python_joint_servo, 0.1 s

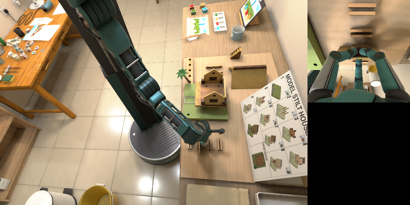R joints -13 22 60 38 -93 75, 453 158 65, 0 -1 -100, 45 -89 0, 9, tips 0 -13 152, 9 5 154, -13 7 154. Torso joints 834. Base. Camera 715 -32 975, -55 8 -83, 45 87 -20
arm.servo_j([-0.234, 0.391, 1.042, 0.671, -1.616, 1.304])
arm.gripper.move(0.009)
arm.move_thumb(0.000, -0.013, 0.152)
arm.move_index(0.009, 0.005, 0.154)
arm.move_middle(-0.013, 0.007, 0.154)
torso.move(0.834)
base.move(0.000, 0.000, 0.000)

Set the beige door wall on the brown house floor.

arm.servo_j([-0.234, 0.389, 1.044, 0.671, -1.617, 1.304])
arm.gripper.move(0.000)
arm.move_thumb(0.000, -0.009, 0.151)
arm.move_index(0.004, 0.002, 0.151)
arm.move_middle(-0.006, 0.003, 0.151)
